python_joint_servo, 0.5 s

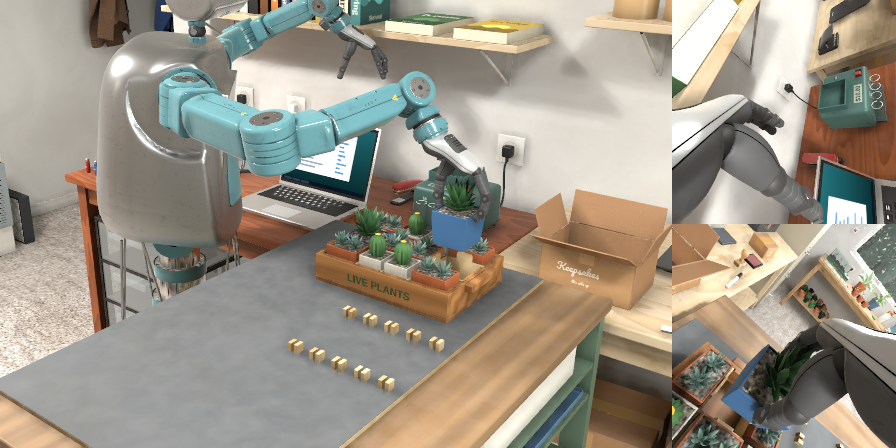R joints 93 61 -75 92 53 -88 67, 579 -434 186, -1 -1 -100, 77 -64 0, 67, tips 16 5 125, 21 87 126, 4 87 126. L joints 93 81 -60 114 80 -82 31, 468 400 264, 0 0 -100, -100 0 0, 96, tips 15 12 123, 21 -106 124, 4 -106 125. Torso joints 296. Base. Camera 277 -1779 695, 5 93 -37, 100 -5 1
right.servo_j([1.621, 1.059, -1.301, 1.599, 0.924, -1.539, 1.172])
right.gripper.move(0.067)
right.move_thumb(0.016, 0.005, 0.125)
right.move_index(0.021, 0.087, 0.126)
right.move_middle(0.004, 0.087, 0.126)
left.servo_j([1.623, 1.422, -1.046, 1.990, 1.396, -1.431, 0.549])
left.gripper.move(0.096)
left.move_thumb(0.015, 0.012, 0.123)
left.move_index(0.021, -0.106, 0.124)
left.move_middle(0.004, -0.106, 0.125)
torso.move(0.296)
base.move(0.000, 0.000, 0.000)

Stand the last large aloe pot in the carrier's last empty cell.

right.servo_j([1.487, 1.069, -1.328, 1.614, 0.848, -1.420, 1.246])
right.gripper.move(0.052)
right.move_thumb(0.016, 0.019, 0.125)
right.move_index(0.021, 0.079, 0.126)
right.move_middle(0.004, 0.081, 0.125)
left.servo_j([1.623, 1.423, -1.046, 1.990, 1.396, -1.430, 0.549])
